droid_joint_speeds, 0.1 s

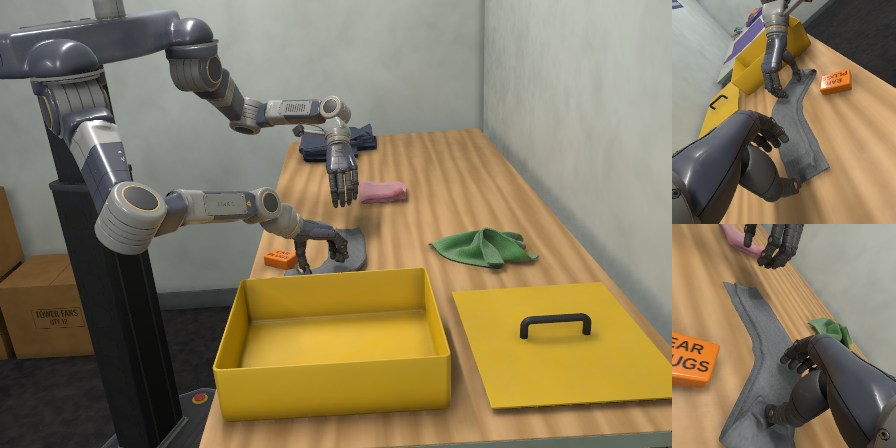R joints 33 59 -112 92 36 -28 28, 438 43 33, 9 14 -99, 53 83 17, 61, tips 15 9 124, 21 85 125, 4 85 125, -13 85 122, -28 87 109. L joints 89 55 -91 96 92 -73 -65, 397 279 99, 2 -7 -100, -38 92 -7, 49, tips 15 -15 124, 21 -79 125, 4 -79 125, -12 -80 122, -28 -82 110. Torso joints 625. Base. Camera 947 -1119 639, -34 86 -38, 94 34 -8

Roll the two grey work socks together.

[0.02, 0.10, 0.05, 0.13, 0.08, -0.10, 0.01, 0.34, 0.000, 0.000, 0.000, 0.000, 0.000, 0.000, 0.000, 0.000, 0.000, 0.000, 0.000, 0.000, 0.000, 0.000, 0.000, 0.00, 0.00, 0.00, 0.00, 0.00, 0.00, 0.00, 0.49, 0.000, 0.000, 0.000, 0.000, 0.000, 0.000, 0.000, 0.000, 0.000, 0.000, 0.000, 0.000, 0.000, 0.000, 0.000, 0.000, 0.000, 0.000, 0.00]
